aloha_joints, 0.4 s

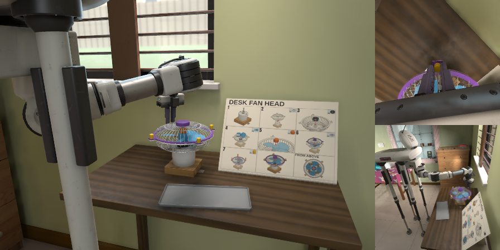R joints 50 100 -93 84 -78 83 160, 828 -66 937, 6 8 -99, 79 -61 0, 14. Torso joints 621. Base. Camera -284 -505 1234, 92 30 -26, 30 -95 -2
[0.876, 1.747, -1.624, 1.458, -1.358, 1.443, 2.797, 0.13, 0.621, 0.000, 0.000, 0.000]

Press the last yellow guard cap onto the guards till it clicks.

[0.866, 1.720, -1.654, 1.451, -1.379, 1.420, 2.796, 0.00, 0.620, 0.000, 0.000, 0.000]
